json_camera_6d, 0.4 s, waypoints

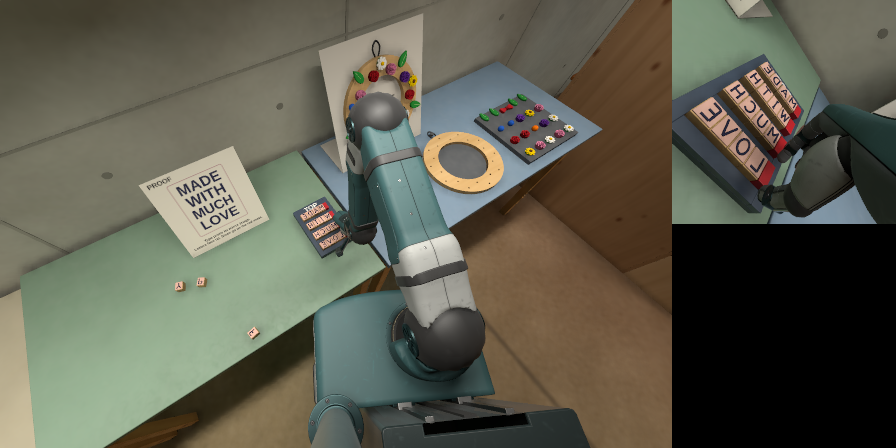R 35 22 1006, 17 38 91, -54 -74 41, 19, tips 16 23 124, 15 71 126, 6 43 74. Base. Camera 945, 0 -49 -87
{"arm": {"position": [0.035, 0.022, 1.006], "rotation": [-0.826, 0.558, -0.075, -0.536, -0.739, 0.408], "gripper": 0.019, "thumb": [0.016, 0.023, 0.124], "index": [0.015, 0.071, 0.126], "middle": [0.006, 0.043, 0.074]}, "base": [0.000, 0.000, 0.000]}

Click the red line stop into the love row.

{"arm": {"position": [0.035, 0.028, 1.017], "rotation": [-0.826, 0.558, -0.075, -0.536, -0.739, 0.408], "gripper": 0.019, "thumb": [0.016, 0.023, 0.125], "index": [0.015, 0.070, 0.126], "middle": [0.006, 0.043, 0.073]}, "base": [0.000, 0.000, 0.000]}
